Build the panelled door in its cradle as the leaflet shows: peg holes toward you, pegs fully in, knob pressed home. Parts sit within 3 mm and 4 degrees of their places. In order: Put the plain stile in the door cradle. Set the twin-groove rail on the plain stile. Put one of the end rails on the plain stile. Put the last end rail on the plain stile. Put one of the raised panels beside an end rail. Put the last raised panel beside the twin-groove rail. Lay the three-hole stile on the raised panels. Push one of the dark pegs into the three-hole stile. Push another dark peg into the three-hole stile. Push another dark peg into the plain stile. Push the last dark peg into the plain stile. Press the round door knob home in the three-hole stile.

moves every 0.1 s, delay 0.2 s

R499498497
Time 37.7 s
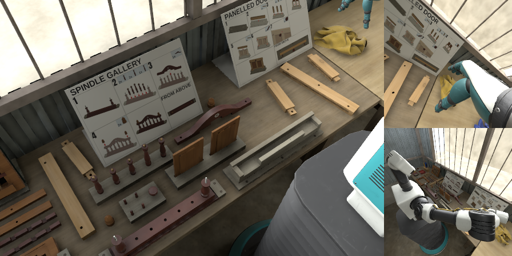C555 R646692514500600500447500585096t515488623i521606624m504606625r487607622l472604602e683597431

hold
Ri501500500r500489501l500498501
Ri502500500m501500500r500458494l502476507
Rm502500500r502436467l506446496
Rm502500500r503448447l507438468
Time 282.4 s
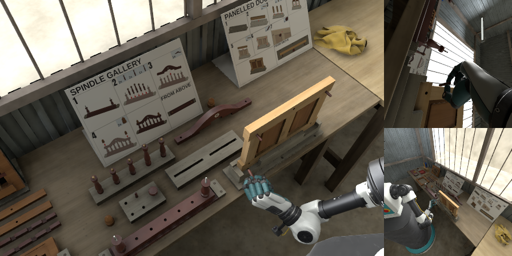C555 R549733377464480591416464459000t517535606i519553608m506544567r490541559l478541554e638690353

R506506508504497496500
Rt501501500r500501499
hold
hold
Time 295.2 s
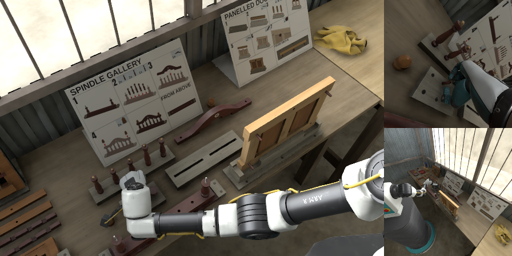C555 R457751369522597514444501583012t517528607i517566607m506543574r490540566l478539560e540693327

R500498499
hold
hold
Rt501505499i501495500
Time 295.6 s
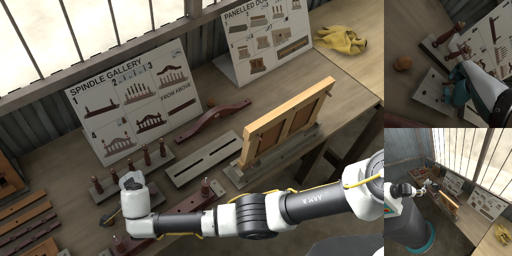C555 R457751369522597514444501583012t517528607i517566607m506543574r490540566l478539560e539693327

hold
Rt500505500
Ri500495500
Ri500495500
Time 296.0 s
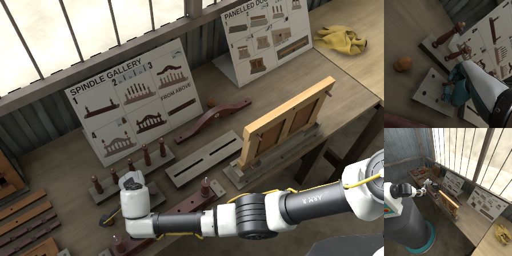C555 R457751369522597514444501583005t518532606i518561608m506543574r490540566l478539560e539693327

Rt500501500
Rt500502500i500495500
Rt500503500i500495500
Rt500504500
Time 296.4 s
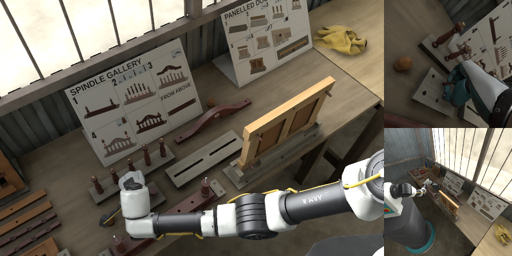C555 R457751369522597514444501583001t517534607i519556608m506543574r490540566l478539560e539693327

Rt500501499i500499499
Rt501502498i501498498m500500497r500500497l501500497
hold
Rt501504498i501496498m500500497r500500497
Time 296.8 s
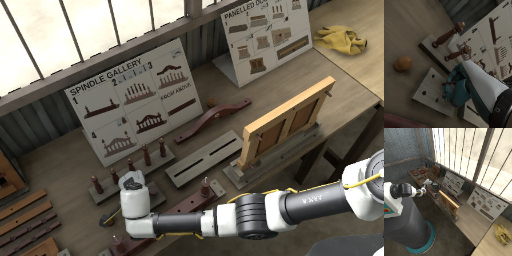C555 R457751369522597514444501583000t517535607i519555608m507543574r490540565l479539559e539693327

Rm500500497r500500497l500500497
Rm500500497r500500497
Ri500497499m500500497
Rm500500497r500501498l500501499
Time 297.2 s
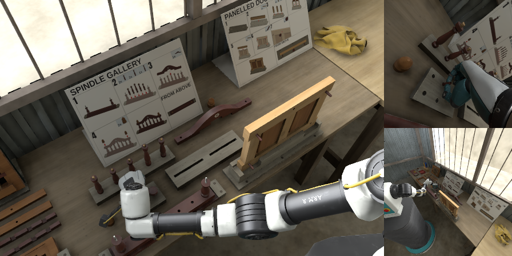C555 R457751369522597514444501583000t518535606i519554608m507543570r490540561l479539555e539693327

R501497499
R501494499
R501491499
R501487499
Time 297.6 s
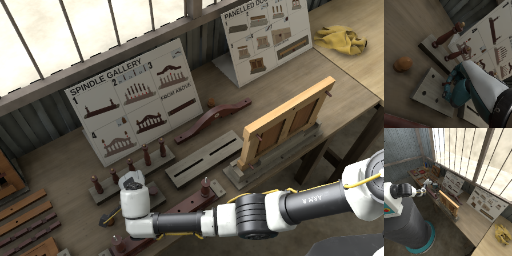C555 R457751369522597514444501583000t518535606i519554608m507543567r490541559l478540554e539693327

R502485499501500500500
R503480500502500500500
R505476501504500501500
R512468504510501503500
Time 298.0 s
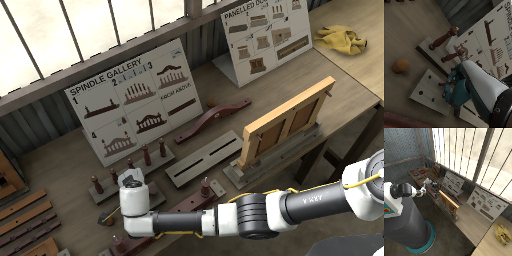C555 R457745369521596515444500583000t518535606i519554608m507543567r490541559l478540554e541694327

R521462507517503505500
R531459511523504507500
R539459514528505509500
R546461515531504509500
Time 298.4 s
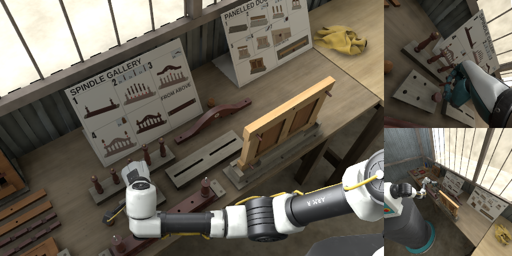C555 R464731373516593534447479582000t518535606i519554608m507543567r490541559l478540554e549700327

R549463514532503507500
R551467512533501505500
R551471509533499503500
R552476505533497501500
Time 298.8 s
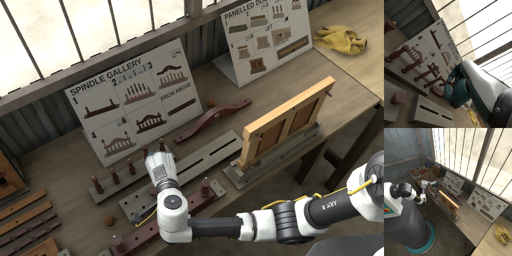C555 R483716380508571570454440566000t518536606i519554608m507543567r490541559l478540554e569708329

R553481501532495500500
R554489496531492498500
R555496492530489496500
R556505489529486493500
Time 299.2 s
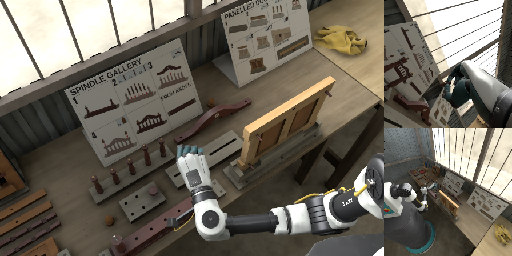C555 R504707382502535594452418531000t518536606i519554608m507543567r490541559l478540554e595710337

R556512487527483491500
R557519485525481489500t500502499i501496497m500501500r500501499l500501499
R559523486523481487500
R560525492521481484500
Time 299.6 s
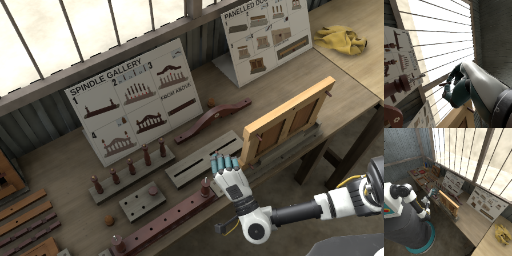C555 R526710378481499598441420488000t518535606i519554608m507544567r490541559l478540554e623700348

R561525499520481482500
R560524509518483481500
R558523517517485481500
R552519522515487482500
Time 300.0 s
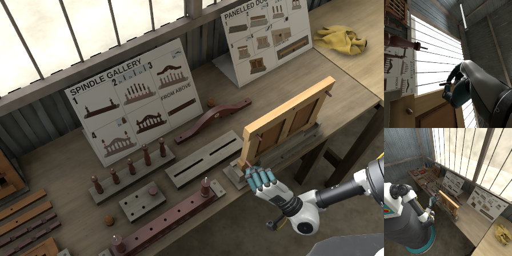C555 R550719377454480587433444452000t518535606i519554607m507544567r490542559l478541553e640682361

R543514522513490485500
R531510518509493489500
R520506512506496493500
R510502506503498496500
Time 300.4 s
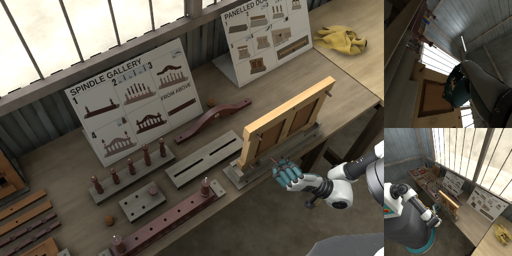C555 R567725385437477574433468433000t518535606i519554607m507544567r490542559l478541553e643669371

hold
hold
R499499499500501500500
hold
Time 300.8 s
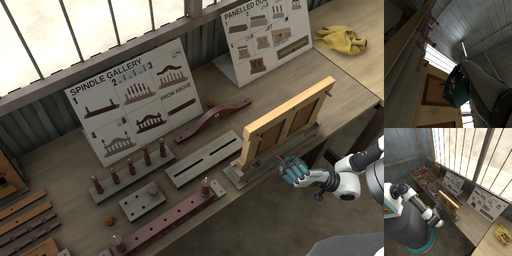C555 R570726387435477572433472431000t518535606i519554607m507544567r490542559l478541553e643667372

B498499496
B493494485
B485489470
B477484457
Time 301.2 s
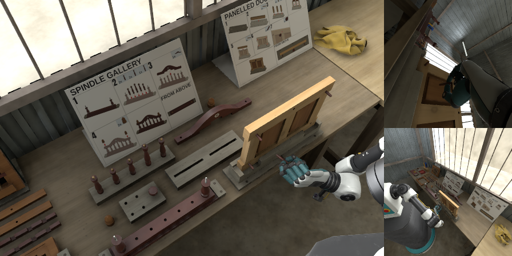C555 R573726388437477574431472433000t518535606i519554607m507544567r490542559l478541553e646668372

B473482450
B471480446
B473482449
B478485457
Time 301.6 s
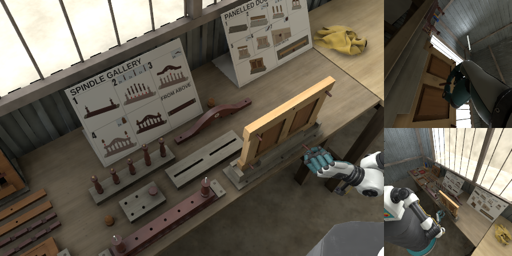C555 R601727399448477582422472444000t518535606i519554607m507544567r490542559l478541553e670668372

B485489470
B493495485
hold
hold
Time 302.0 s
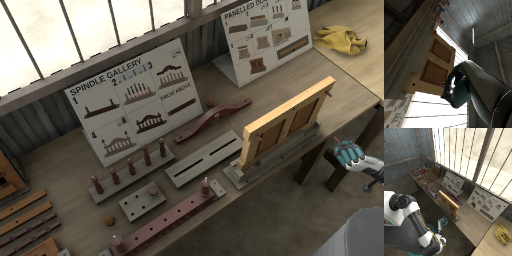C555 R620727403456477587417472451000t518535606i519554607m507544567r490542559l478541553e686668370

hold
hold
hold
hold
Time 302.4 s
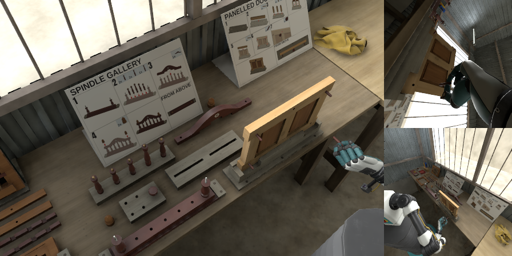C555 R618726403456477587417472451000t518535606i519554607m507544567r490542559l478541553e685668370

hold
hold
R493508510
R488517522
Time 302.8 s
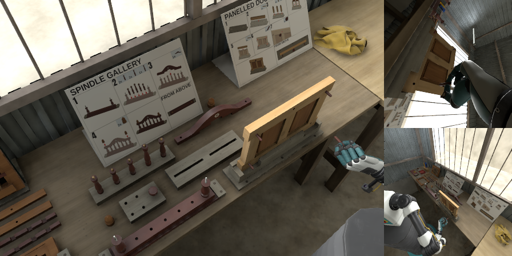C555 R619726403456477587417472451000t518535606i519554607m507544567r490542559l478541553e686668370

R483521531
R481520533
R482514529
R486508521500501499500
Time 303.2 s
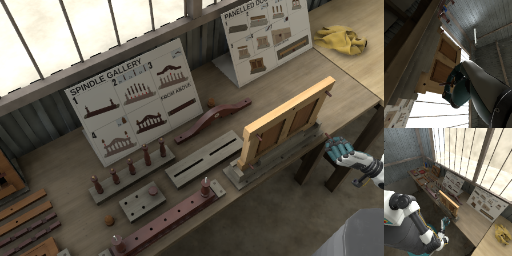C555 R613735414456477587418472451000t518535606i519554607m507544567r490542559l478541553e678676372

R492502510
hold
R499498499
hold
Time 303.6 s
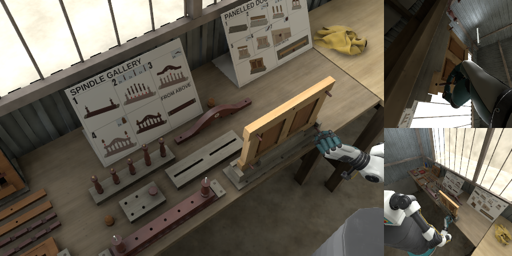C555 R609737420456477587417473451000t518535606i519554607m507544567r490542559l478541553e674679374

hold
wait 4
R497499499
hold
hold
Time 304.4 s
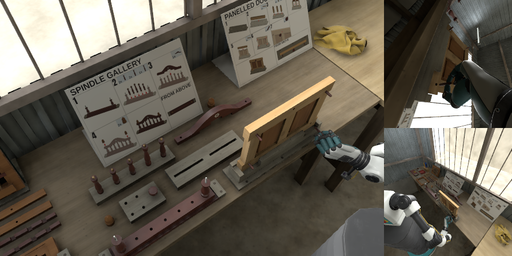C555 R609737420456477587417473451000t518535606i519554607m507544567r490542559l478541553e674679374

R499499499t500503499i500497499
hold
hold
R498499503502495498500
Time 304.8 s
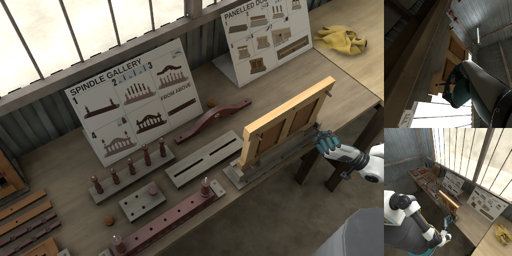C555 R609737420456477587417473451000t518535606i519554608m507544567r490542559l478541553e674679374

R497499507504491497500
R497499510505490496500
R497499508504492497500
R498498504502496498500
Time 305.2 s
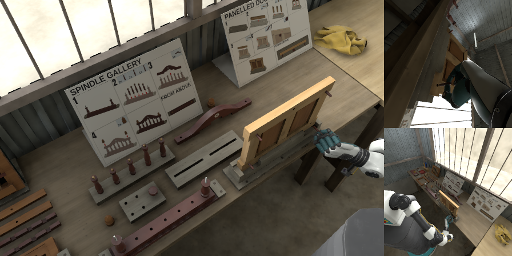C555 R608737422447475581421478442000t518535606i519554608m507544567r490542559l478541553e671679377

hold
R499498499
hold
hold
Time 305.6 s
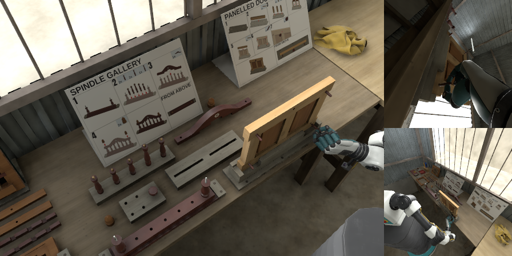C555 R608737423444475579423480439000t518535606i519554608m507544567r490542559l478541553e670678379

R498498500500500499500
R497497500499499499500
R496496500
R496496500
R497496501
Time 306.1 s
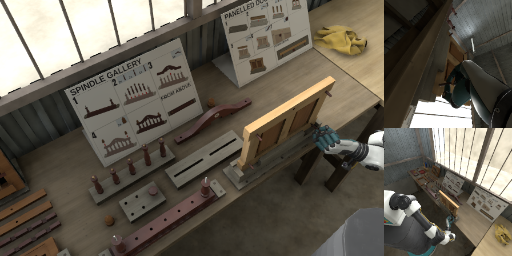C555 R607737424443476579423480439000t518535606i519554608m507544567r490542559l478541553e671677380

R497497501
R497498501
R497498501
R498499501
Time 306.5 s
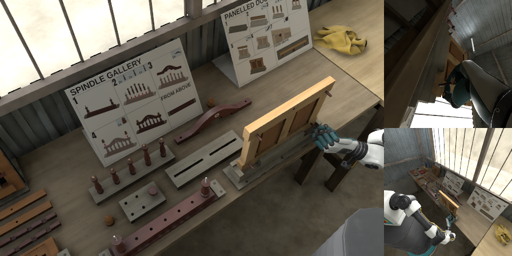C555 R606736424443476579423480439000t518535606i519554608m507544567r490542559l478541553e670677380

R498499501
hold
hold
hold
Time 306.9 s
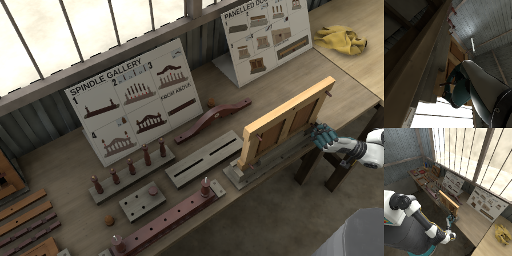C555 R606737425443476579423480439000t517535606i519554608m507544567r490542559l478541553e670677380

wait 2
R498499501
R496499503
R495498505
R495498506
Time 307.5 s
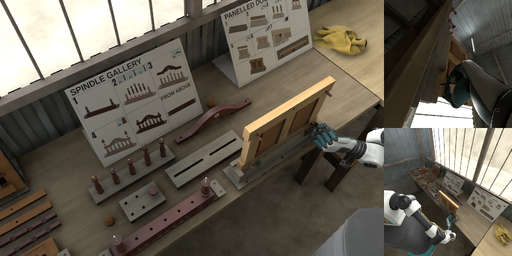C555 R605737426443476579423480439000t517535606i519554608m507544567r490542559l478541553e669678381

R495498505
R495499504
R496499503
R497498502
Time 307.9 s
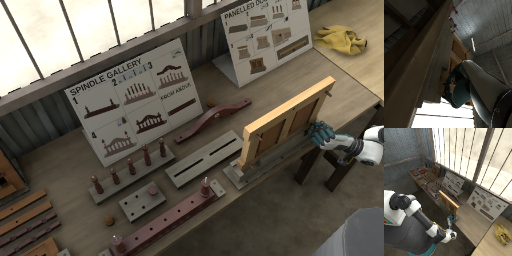C555 R604737428443476579424480439000t517535606i519554608m507544567r490542559l478541553e668678381

hold
hold
hold
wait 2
Rt500501500i500498499
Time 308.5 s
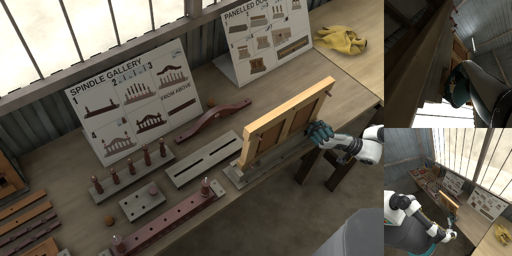C555 R603737429443476579424480439000t517535606i519554607m507544567r490542559l478541553e668678382

Rt501500500i500499500
Rt500498500i500502500
Rt500496500i499505500
Rt500494502i499509500m500500502r500500502l500500501
Rt500496500r500500503l500500502
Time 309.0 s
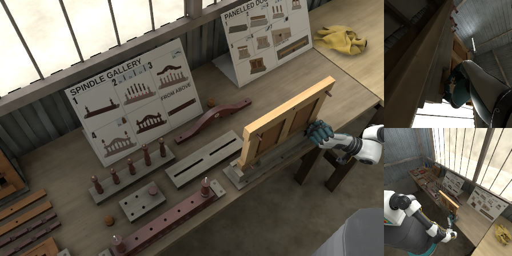C555 R603737429443476579423480439002t517533606i519556607m507544567r490542559l478541553e668678382

Rt500500499i499504500m500501503r500500504l501498505
Rt500502499i500501500m500499505
hold
Rm500499504r499500502l500500502
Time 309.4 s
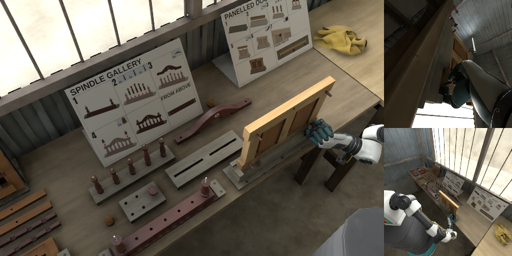C555 R603737429443476579423480439008t517530606i518563608m507545570r490542563l479539557e668678382

hold
Rl500500501
R500499497r500499501
R502499494
R507498488
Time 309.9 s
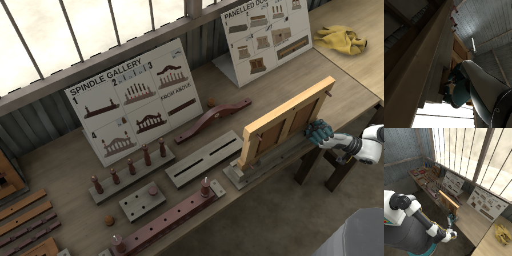C555 R603737429443476579423480439007t517531606i518563608m507543574r490542564l479539559e668678382

R512498481r500499501
R515498476
R516498474
R514498476
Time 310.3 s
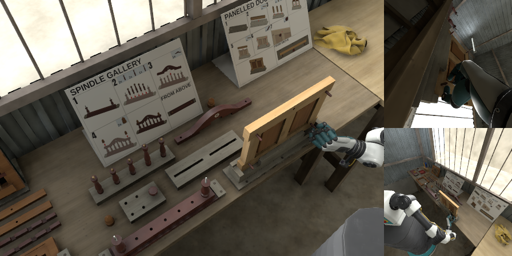C555 R607737423443476579423480439007t517531606i518563608m507543574r490540566l479539559e672677379

R510499482
R505498489
R502498495
hold
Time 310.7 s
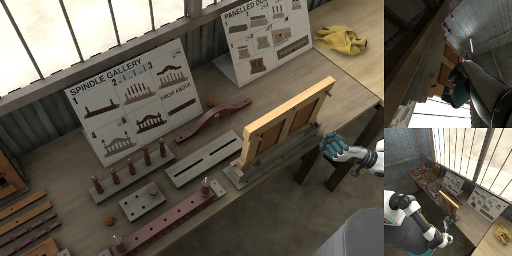C555 R613737415443476579423480439007t517531606i518563608m507543574r490540566l479539559e676676376

hold
R489485494500506505500t499494500i499506500
R477470488499512511500t498487501i498513500
R468456484497516516500
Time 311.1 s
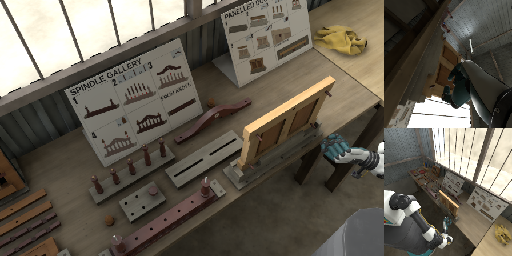C555 R613736414444475579423480439007t517531606i518563608m507543574r490540566l479539559e676675375

R464448483495519517500t499491501i499508500
R462443483493520517500t500496500
R461441484492520517500
R460439486491519516500t500500499
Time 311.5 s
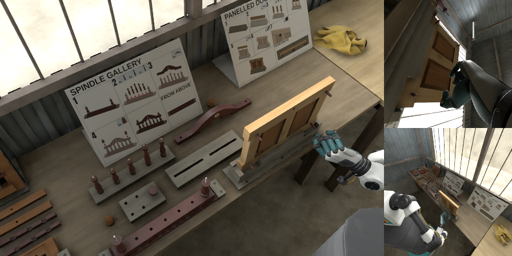C555 R601718409471471591417459461027t516518607i516576608m507544574r490540566l479539559e680675372

R460440489490518514500
R458441495487516512500
R456442500485514512500
R454448506484512510500
